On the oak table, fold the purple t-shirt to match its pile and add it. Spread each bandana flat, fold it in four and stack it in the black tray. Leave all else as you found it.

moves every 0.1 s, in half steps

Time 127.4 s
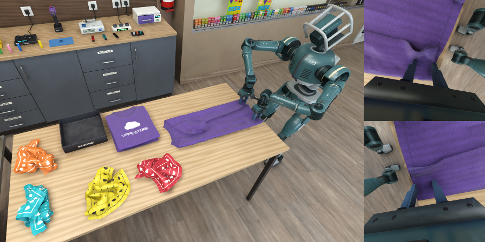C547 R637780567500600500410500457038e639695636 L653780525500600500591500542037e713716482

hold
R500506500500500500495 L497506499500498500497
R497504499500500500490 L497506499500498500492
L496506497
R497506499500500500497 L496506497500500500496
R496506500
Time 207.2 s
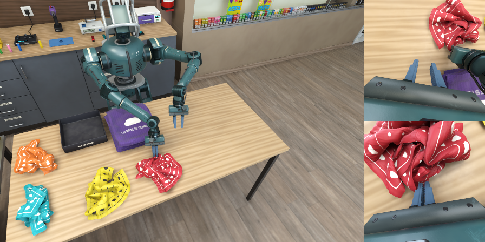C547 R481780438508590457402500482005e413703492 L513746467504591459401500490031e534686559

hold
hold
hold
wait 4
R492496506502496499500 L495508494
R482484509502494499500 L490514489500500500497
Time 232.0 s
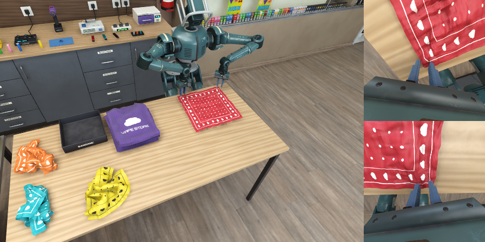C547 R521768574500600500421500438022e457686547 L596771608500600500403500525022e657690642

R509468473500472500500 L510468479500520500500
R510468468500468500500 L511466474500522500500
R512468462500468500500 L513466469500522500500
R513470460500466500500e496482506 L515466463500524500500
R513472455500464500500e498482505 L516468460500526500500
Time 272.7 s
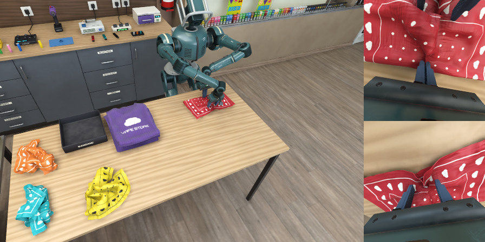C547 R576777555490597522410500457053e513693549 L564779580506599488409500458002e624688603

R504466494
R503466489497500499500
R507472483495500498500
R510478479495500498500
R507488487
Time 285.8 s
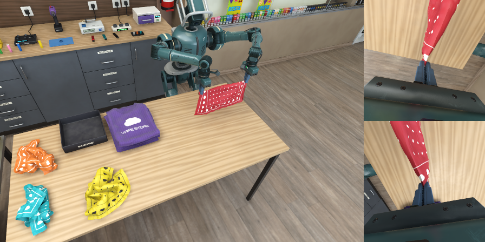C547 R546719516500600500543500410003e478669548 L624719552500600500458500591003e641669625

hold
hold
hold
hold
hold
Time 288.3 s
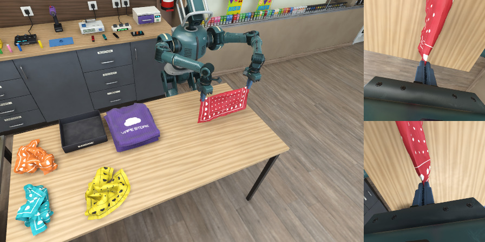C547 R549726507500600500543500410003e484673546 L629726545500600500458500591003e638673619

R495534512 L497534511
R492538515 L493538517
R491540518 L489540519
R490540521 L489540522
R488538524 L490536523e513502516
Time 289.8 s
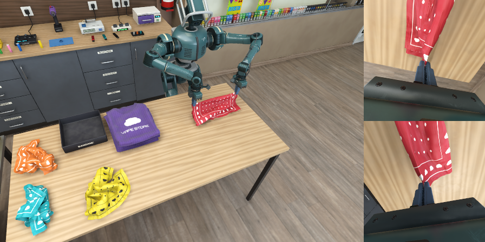C547 R539756529501600498543498410003e466681546 L619756567501600498458502591003e651682632

R483534533497500499500 L483534533497500499500e506500512
R485534532 L485532532497500499500e510508515
R486532534497500499500 L486532534496500497500e509510513
R483532533495500498500 L483532533495500498500
R483532533494500496500 L483532533494500496500
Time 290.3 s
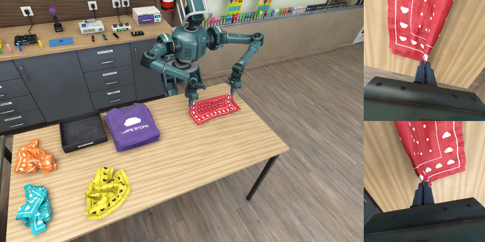C547 R534765539502600495543494410003e462684546 L614765576502600495458506590003e653683636

R484530535494500496500 L484530535494500496500
R484530535494500496500 L485528532492500497500
R485526532494500496500 L486528534492500497500
R485524532494500496500 L483524533495500498500
R483520533494500496500e495504503 L483520533494500496500
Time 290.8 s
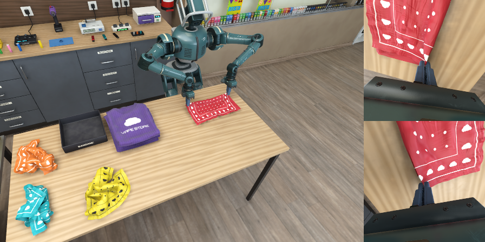C547 R530773548506599488542487410003e458687546 L610773585505599488458513590003e655687639

R483518533492502497500 L486518534494500496500
R485516532492500497500 L486516534494500496500e503504505
R485514532494500496500 L485514532494500496500
R485512532494500496500 L484510531492500497500e505520511
R485510532495500498500e489522501 L486510530495500498500e511532517
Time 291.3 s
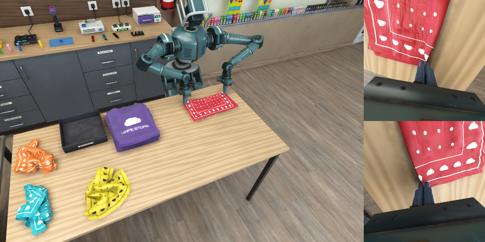C547 R526777557509598482541480411003e456689547 L605777594509598482458520589003e657690641

R488506529495500498500e485532501 L488508529495500498500e507526514
R487504527495500498500 L487504527494500496500
R486504525494500496500 L487504527494500496500
R490504523495500498500 L490504523
R494502514497500499500 L494502514497500499500
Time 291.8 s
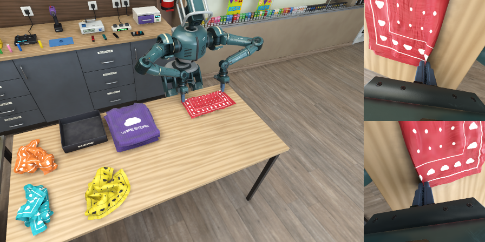C547 R522778564511597477541474412003e454695547 L602779601511597477459525588003e658695643

hold
R500500500
hold
R502500499500500500518 L500500500500500500517
hold
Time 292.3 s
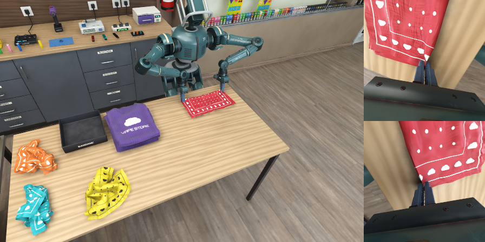C547 R522778565511597477541474412009e454695547 L602779602511597476459526587009e658695644

R500500500
hold
R498496501 L500498500
R497484508506500504500 L496484506506500504500
R495472512513500504500 L495470512514500506500
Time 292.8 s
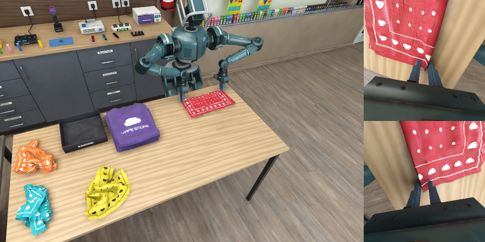C547 R522777566510597478541476412021e454694547 L601777603510597478459524588020e658694644

R499466507514506506500 L496466509514494506500
R504466498513512504500 L496468502512488505500
R511466487511518503500 L495468496510482506500
R519464479511522503500 L492466488511480508500
R527464473513524503500 L488466486511476508500
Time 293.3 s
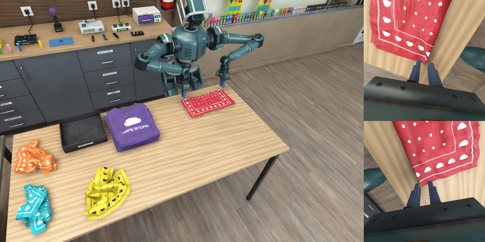C547 R524767564504599489530489405021e453688548 L600768603505599490447511584020e657688644

R533466467513524503500 L485468483510476506500
R536474466512526505500e531482491 L480476483510474506500
R539482466512528505503e537484490 L478482484511472508504
R539490471508528503500 L479492486505472506500
R535496475504530503505 L477498487499470503507e487492475
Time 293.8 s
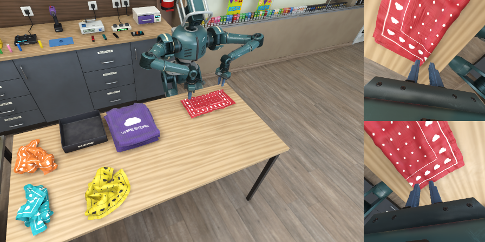C547 R534761555499600500506500400024e462684546 L595762598500600500427501568024e654685638

R535500480502532504500 L476500488496468502500
R538500478501534502504 L476500488496468502504
R541502479501534502500 L475502486496466502500
R542502481502534504504 L472500485496466502504
R543502483502534504500 L470500486498466501500
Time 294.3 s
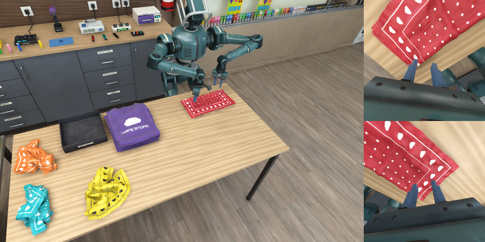C547 R544761550497600503474502403035e473685544 L588762594500600497409502542035e650685630

R543502483502532504504 L471502488498466501503
R544504484502532504500 L470502486496466502500
R545504488501534502503 L470502486496466502504e481496472
R546504490499532503500 L472504485496468502500e475494470
R545506488499532503504 L472504485496468500503e475498470
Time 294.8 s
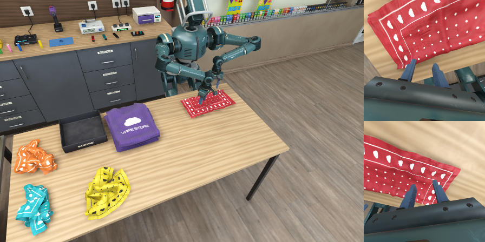C547 R557762546495600506445502416042e487686543 L580763591501600494401502511042e645684622

R545508491502532504500 L470504486497468499500
R544508493502530504503 L469504487498470501504
R545508495501528502500 L470504486496472502500
R543510496501528502503 L471504488496472502500
R541512497501526502500 L473504487498474501500
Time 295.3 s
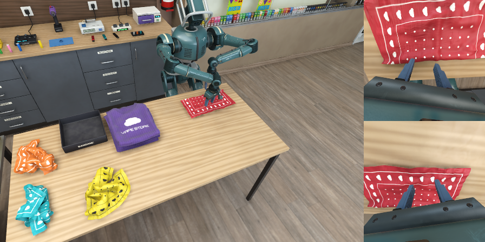C547 R569764544494599510424501436052e499690545 L572764587503600492402501483049e637685613

R539512498501524502500 L473506487498476501505
R538510499501522502500 L474506489498476501500
R534510500501522502504 L477506490498478501500
R532512501501520502500 L477506490498480501500
R530512501501518502500 L479504490498482501500
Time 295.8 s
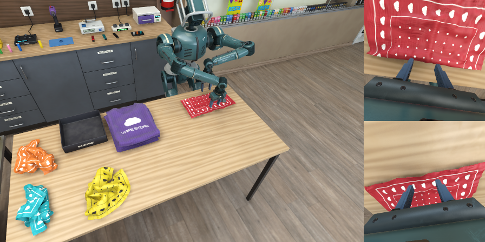C547 R579767544494599512412500453056e510693548 L565765583504600491408501462054e631687607

R518506500 L488502495498490501500
L497502499498498501503
L500500500
L500500500
hold
hold
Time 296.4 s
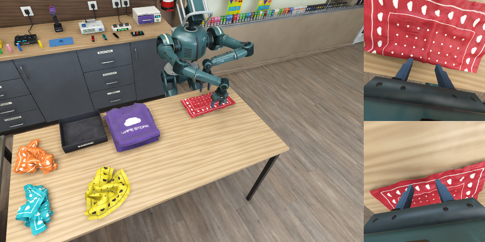C547 R581768544494599513410500457056e512694549 L563766583504599490409500458057e630688606

R492502515497500499500e489488497 L500508496
R483504533e481480494 L500518491
R480508540497500499500 L502526490
R481514537497502499500 L503530492
R485518528497500499500 L501532493
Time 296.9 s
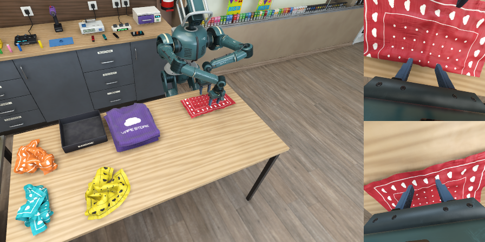C547 R577770552495599510409500458056e508691547 L564771581505599490409500458057e629691605

R491522518497500499500 L500534496e489514492
R496528509 L499532498
R499534503 L500530500
R500536500 L500528500
R500534500 L500522500500500500497
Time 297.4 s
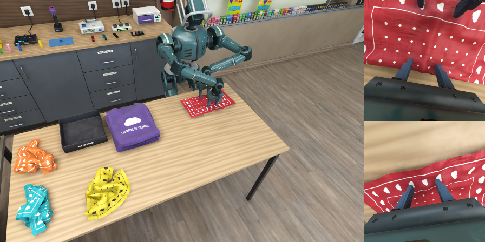C547 R576778554495599509409499458056e508695547 L564779580505599490409500458057e627695604

R500520500 L500514500500500500496
L501506502500500500509
hold
hold
hold
hold
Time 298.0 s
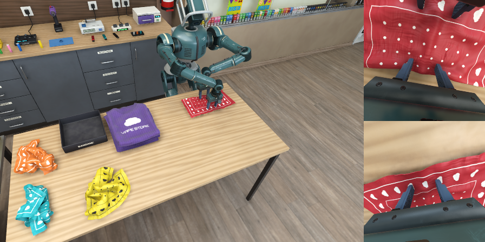C547 R576780554496599509409500458056e509696547 L564781580505599490409500458055e627696604

R500504500500500500496 L500506500501500502497
hold
hold
hold
hold
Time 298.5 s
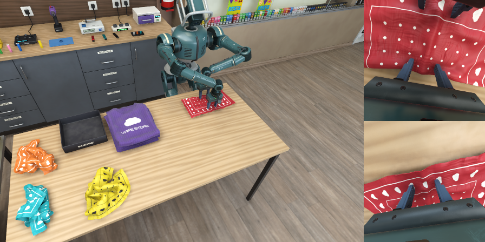C547 R576780554496600509409500458052e508696547 L564781580505599491409500458053e627696604

hold
R498504501501500502496 L500504500500500500495
hold
hold
hold
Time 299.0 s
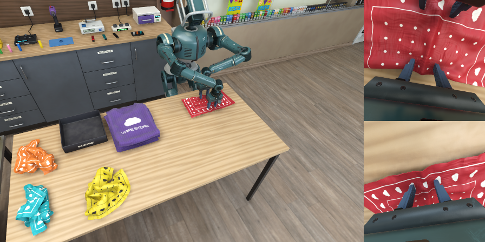C547 R576780554496599509409500458048e508696547 L564781580505599491409501458048e627696604

R499504498501500502496 L500504500500500500497
L500504500500500500497
hold
hold
R498504501498500501497 L500504500500500500495
hold
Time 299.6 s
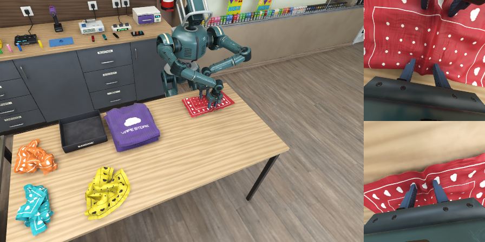C547 R576780554496599509409500458041e509696547 L564781580505599491409501458041e627696603

hold
hold
R497504499501500502496 L501504502500500500497
hold
hold
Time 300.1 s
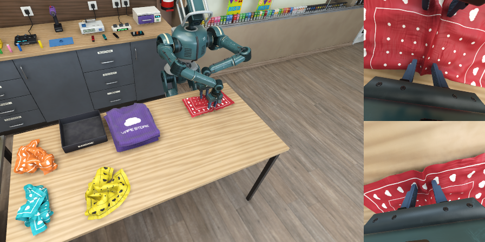C547 R576780554496599509409500458038e509696547 L564781580505599490409501458038e627696604

hold
R500504500500500500496 L500506500501500502495
hold
hold
R497504499
R497504499501500502496 L500504500500500500497
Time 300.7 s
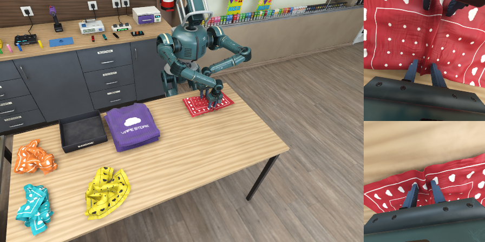C547 R576780554496600509409501458034e508696547 L564781580505599491409500458033e627696604

hold
hold
hold
R500504500500500500496 L502504499500500500495
hold
